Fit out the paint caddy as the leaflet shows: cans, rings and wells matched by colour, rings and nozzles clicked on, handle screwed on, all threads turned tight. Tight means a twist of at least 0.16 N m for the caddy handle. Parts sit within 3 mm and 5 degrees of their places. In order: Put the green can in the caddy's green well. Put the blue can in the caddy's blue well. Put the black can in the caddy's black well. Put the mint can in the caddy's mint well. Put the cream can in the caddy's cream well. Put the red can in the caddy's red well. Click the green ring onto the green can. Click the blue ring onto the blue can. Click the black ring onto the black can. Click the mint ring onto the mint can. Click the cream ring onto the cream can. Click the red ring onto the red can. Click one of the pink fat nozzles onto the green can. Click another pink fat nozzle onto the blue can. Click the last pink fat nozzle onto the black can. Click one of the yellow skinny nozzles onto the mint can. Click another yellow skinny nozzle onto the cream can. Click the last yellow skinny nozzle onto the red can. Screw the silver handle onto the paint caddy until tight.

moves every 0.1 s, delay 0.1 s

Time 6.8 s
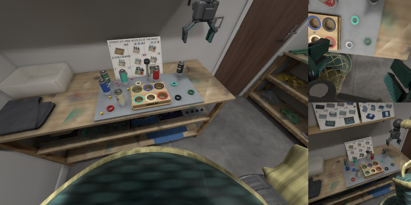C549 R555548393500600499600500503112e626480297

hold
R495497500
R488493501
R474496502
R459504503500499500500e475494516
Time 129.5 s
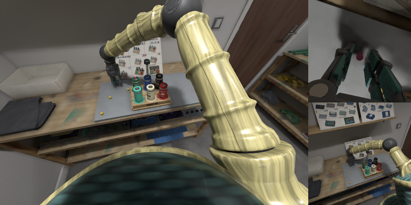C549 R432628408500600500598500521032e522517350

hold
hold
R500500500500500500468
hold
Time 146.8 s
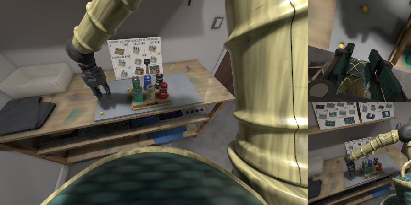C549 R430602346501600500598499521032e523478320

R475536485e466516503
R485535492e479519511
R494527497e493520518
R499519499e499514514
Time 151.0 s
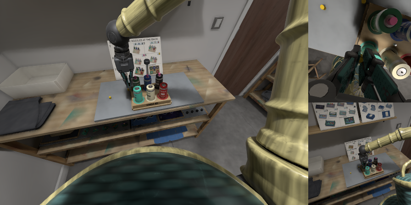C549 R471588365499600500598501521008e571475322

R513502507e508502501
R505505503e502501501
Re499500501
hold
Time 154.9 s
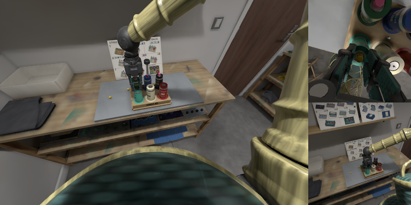C549 R477591362500600500598500521025e573474320

R458489509500500500506e466503509
R447502512e454509515
R446511513e451514517
R448515513e450517517
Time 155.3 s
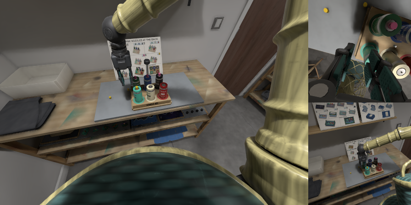C549 R459588366500600500598500521031e556478326

R448516512e451519516
R448519511e452521514
R451524511e454524513
R459534510e458527514
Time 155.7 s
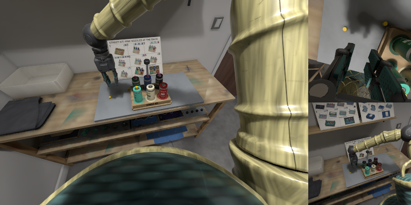C549 R437596371500600499598500521031e534487332

R468542508e463528514
R479543505e473524512
R489539503e482520510
R497530501e490514507
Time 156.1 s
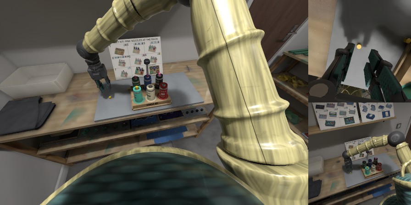C549 R424613374500600499598500521031e522498338

R500521500
R500509500
hold
R501500500
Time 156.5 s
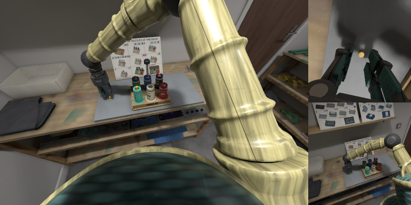C549 R423621374500600500598500521031e520500339

hold
hold
hold
R502505499
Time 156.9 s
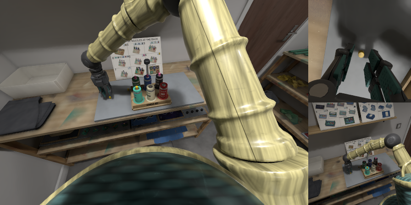C549 R424621374500600500598500521031e520500339

R504511498
R504515498
R502514499
R500511500
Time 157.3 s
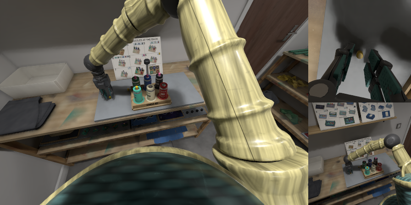C549 R425626374500600500598500521031e519502340

R500508500
R500505500
hold
hold
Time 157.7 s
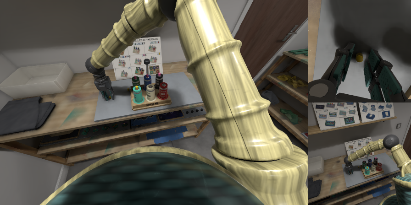C549 R425629374500600500598500521031e518503340

R500499500500500500468
hold
hold
hold
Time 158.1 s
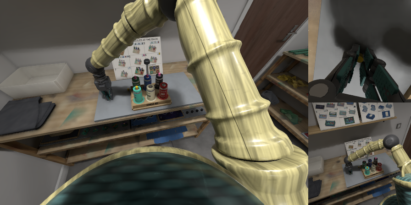C549 R425628374500600500598500521009e518503340

hold
hold
R500491499e504497500
R501480499e508492497
R507467500e514484493
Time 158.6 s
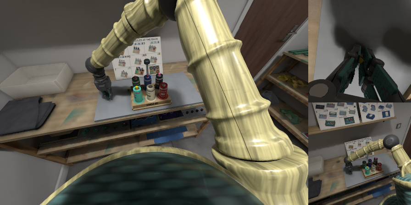C549 R425626374500600500598500521008e520501339

R514460500e522478491
R524458500e530476491
R531462499e535476491
R537466499e538478490
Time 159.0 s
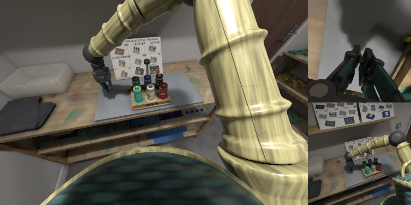C549 R433609374499600501598501521008e533490335

R541469499e541479490
R544473499e542482490
R545475500e542483489
R546478499e543486488
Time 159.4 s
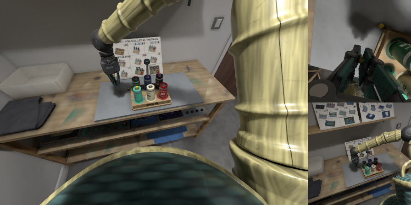C549 R451596373499600500598501521008e551482330

R547480499e544488488
R549484499e544490487
R550487499e544492487
R550490499e543495487
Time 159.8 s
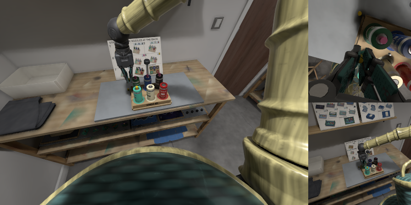C549 R471588373499600500598501521008e571477324

R548492499e541497487
R543496500e536499488
R535500500e528501491
R522505499e516502496
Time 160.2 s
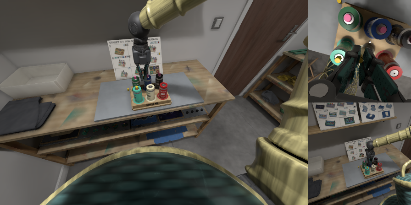C549 R491585372499600500598501521008e587476319

R512508500e506502500
R504507500500500499500e501501501
Re499501501
hold
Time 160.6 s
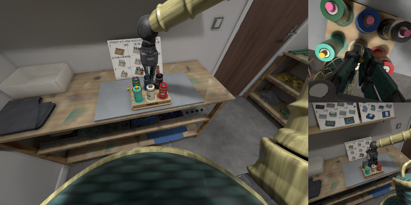C549 R496588372500600500598500521008e589477319

hold
R501502492
R503504485
R503505484
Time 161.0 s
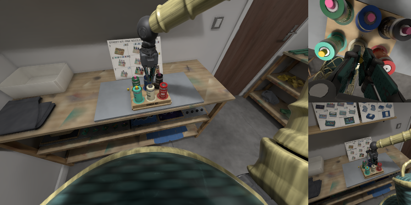C549 R496589369500600500598500521008e590476317

R502505487
R501506493e501501501
R500506497e500502503
R500505499e499502503
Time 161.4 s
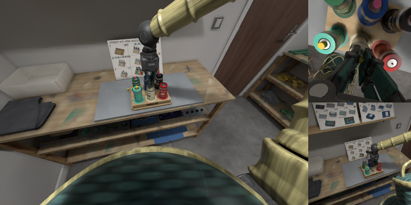C549 R497591365500600500598500521008e590476317

R499505500e498502503
R499507500e498502503
R500508500e498502503
R500509500e497502504
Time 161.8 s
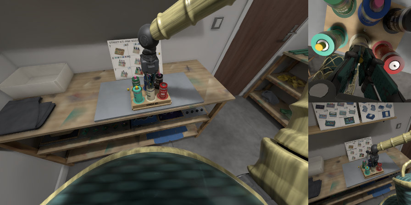C549 R497593366500600500598500521008e590476318

R500511499e497503505
R500511499e498503504
Re498503503
hold
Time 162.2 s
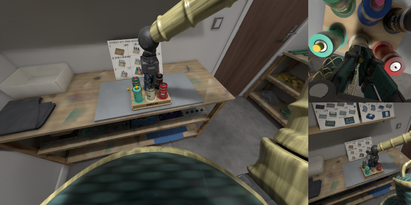C549 R497595366500600501598500521008e589476319

hold
R500504500
R500501500
R500499499
R500496499
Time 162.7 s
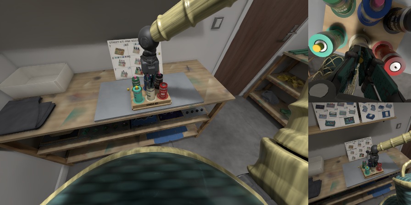C549 R497594365500600500598500521008e589476318

hold
hold
hold
R499501500
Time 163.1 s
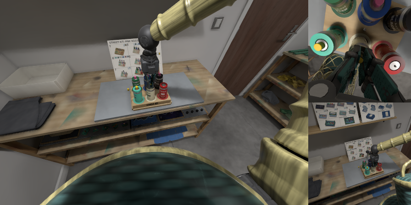C549 R497594365500600500598500521008e589476318

R499503500500500500517
R500502500
hold
hold
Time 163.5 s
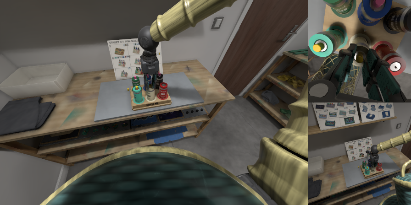C549 R497595365500600500598500521025e589476318

hold
hold
R499490500
R497480501e503497495
R487474507500495500500e498500500
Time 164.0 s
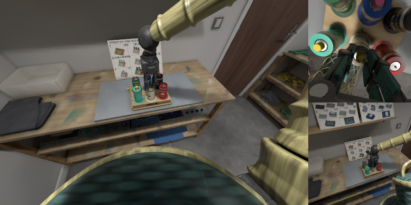C549 R497593365500600500598500521025e589476317

R476473515500488500500e490504509
R466479521500477499500e483512521
R460488524500467499500e479521531
R457497525500461500500e475527535
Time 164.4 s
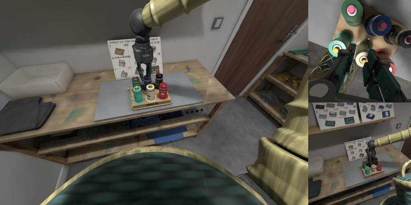C549 R485582373500600500589500545025e584480325

R457503526500460500500e473530535
R457509526501461500500e470532535
R457514525501461500500e469534534
R460520524500460500500e470536532
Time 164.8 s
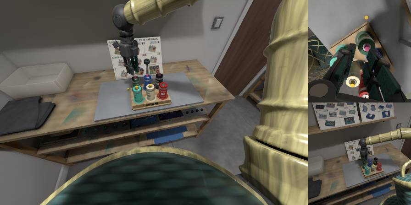C549 R467583384500600500549500587025e571494340

R463526522500461500500e471537529
R468535518501468501500e474535525
R475542514501477501500e477533521
R483546510501488500500e482529516
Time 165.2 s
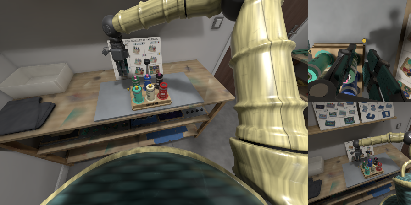C549 R452596393500600499499501600025e559509351

R490547506501496500500e487524513
R495543502e492519510
R499536500e496515507
R500526499
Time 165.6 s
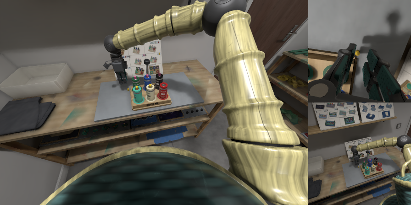C549 R448614395501600500493501600025e554519356

R500517500
R500507500
R500502499
hold
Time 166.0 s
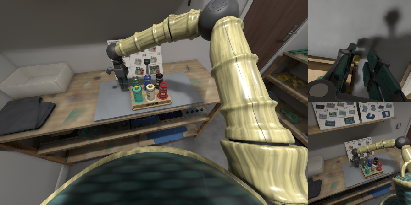C549 R448621395500600500493500600025e554520357

hold
R501505500
R503511499
R503514499
